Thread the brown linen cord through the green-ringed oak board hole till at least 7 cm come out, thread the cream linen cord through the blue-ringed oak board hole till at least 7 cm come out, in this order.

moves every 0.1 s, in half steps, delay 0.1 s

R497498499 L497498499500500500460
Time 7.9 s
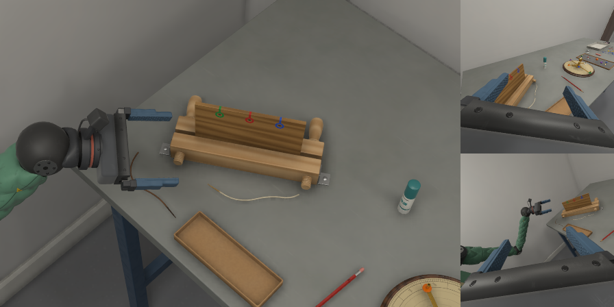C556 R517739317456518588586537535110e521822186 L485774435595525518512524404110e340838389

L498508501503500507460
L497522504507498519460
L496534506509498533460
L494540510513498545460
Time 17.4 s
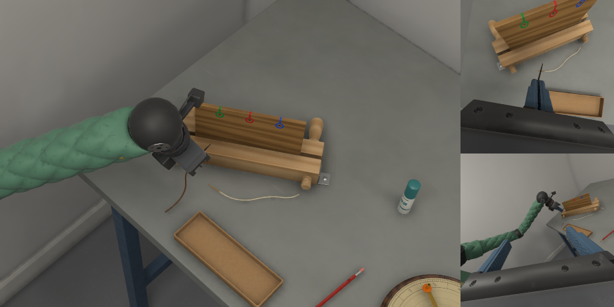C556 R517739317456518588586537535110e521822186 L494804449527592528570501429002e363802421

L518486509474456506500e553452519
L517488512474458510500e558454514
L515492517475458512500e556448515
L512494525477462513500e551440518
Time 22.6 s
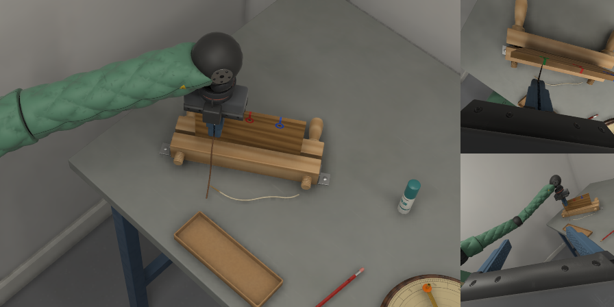C556 R517739317456518588586537535110e521822185 L503803465500600500598500479002e383773431

L499496503
L499496503
L499496503
L498498505
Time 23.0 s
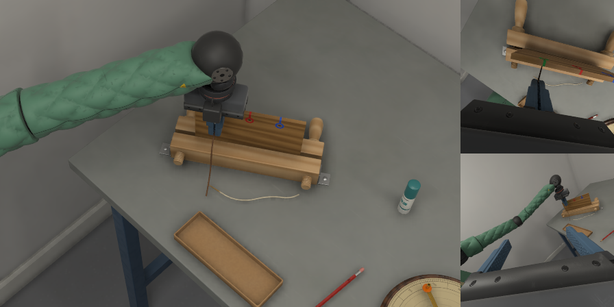C556 R517739317456518588586537535110e521822185 L503803465500600500598500479002e383773431

L498498505
L500496504
L500496504
L499498503
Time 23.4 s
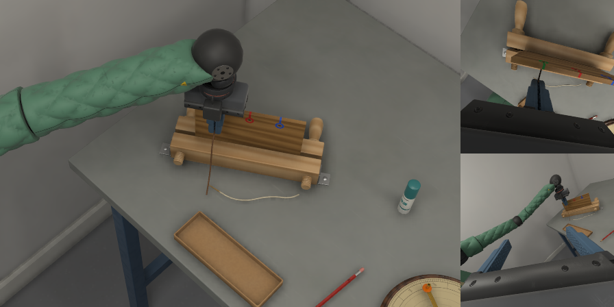C556 R517739317456518588586537535110e521822185 L503803467500600500598500479002e383772431

L500498504
L499496507
L500496509
L500496509
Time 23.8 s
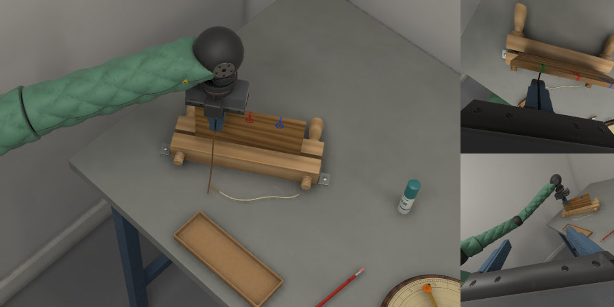C556 R517739317456518588586537535110e521822185 L503803468500600500598500479002e384772431

L499496507
L499496507
L502496508
L502496508
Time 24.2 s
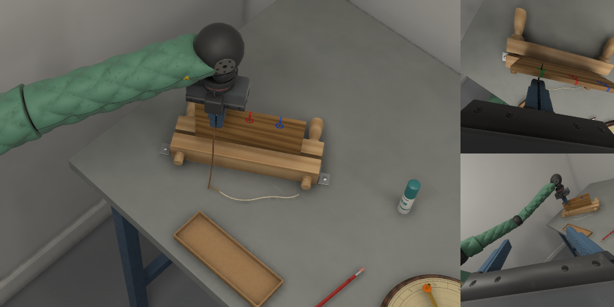C556 R517739317456518588586537535110e521822185 L504803470500600500598500479002e385771431

L499496507
L499498507
L498496505
hold
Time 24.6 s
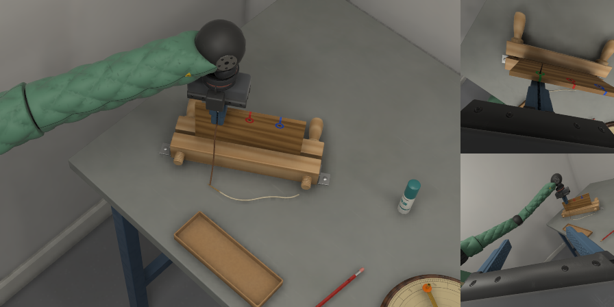C556 R517739317456518588586537535110e521822185 L504803472500600500598500479002e386771431

L497496499
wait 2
L499498498500500500526
hold
L497496499
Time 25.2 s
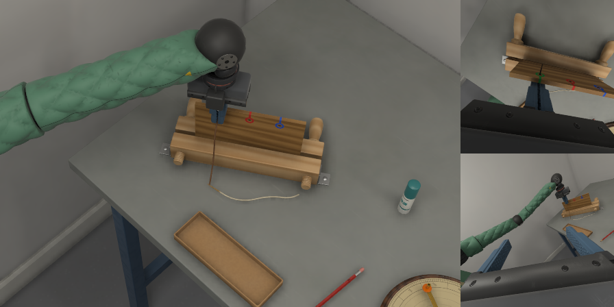C556 R517739317456518588586537535110e521822185 L504803472500600500598500479002e386770431

hold
L497492499
L498474496
L498458496502500499500
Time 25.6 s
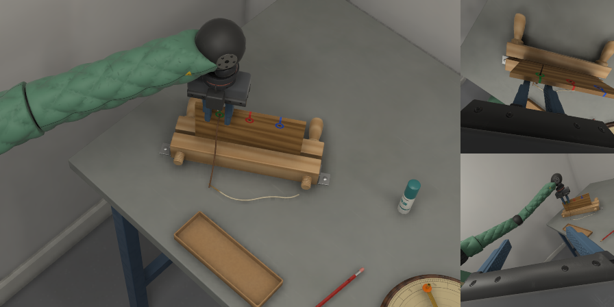C556 R517739317456518588586537535110e521822185 L504803473500600500598500479028e386770431

L501454511509498491500
L504464527518496482500
L506478539524496475500
L507490543526496472500
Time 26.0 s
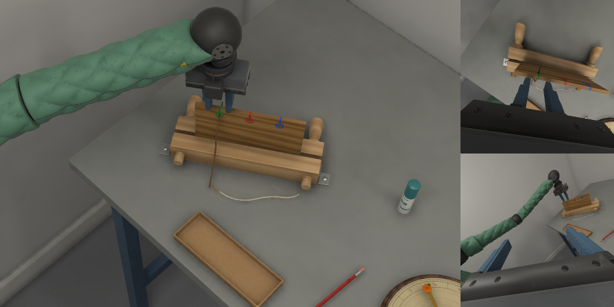C556 R517739317456517588586537535110e521822185 L505795475506600507598495481028e383768433

L507498543526496472500
L508504536525496473500
L505520524525496473500
L503534510522498476500
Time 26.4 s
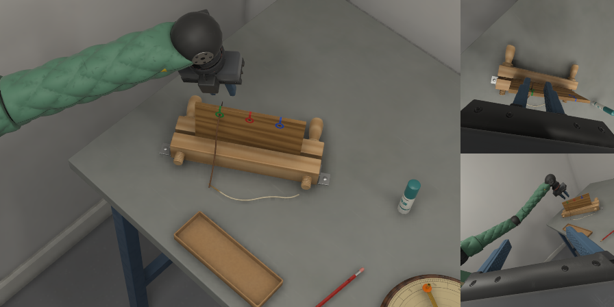C556 R517739317456518588586537535110e521822185 L507795484526593526596479481028e374771434

L499536498512498488500
L498530492
L498522492
L499512494
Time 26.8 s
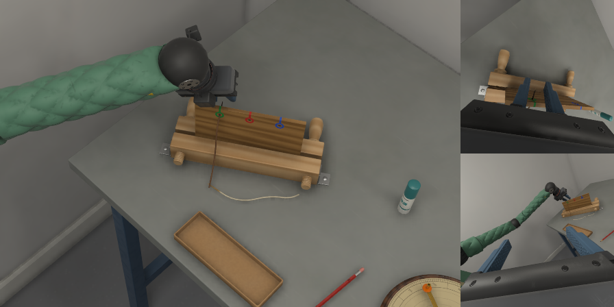C556 R517739317456518588586537535110e521822185 L508802485535587535594471480028e368777433

hold
L498498496
hold
hold
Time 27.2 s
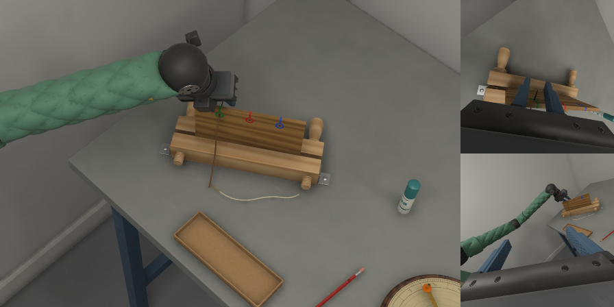C556 R517739317456518588586537535110e521822186 L507804485535587535594471480028e368778433

L497498499500500500497
hold
hold
L499496498502500499497
hold
